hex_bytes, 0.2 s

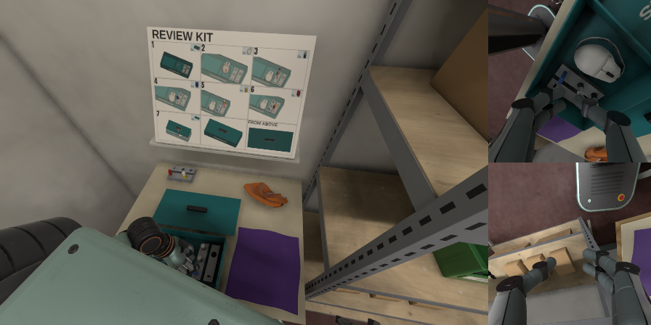R 305 717 -16, 11 98 15, -91 4 41, 39, tips 0 -29 146, 12 27 147, -12 27 147. L -172 699 160, 29 96 -2, -41 15 90, 11, tips 0 14 145, 12 -14 147, -12 -13 146. Base. Head 22 50. Camera 1596, 0 76 64, 100 0 0

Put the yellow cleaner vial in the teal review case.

7FC8077FF800800800B0A800800800800800800800800800782A047527717D66F3E9E800800800800800800800800800800800800800800
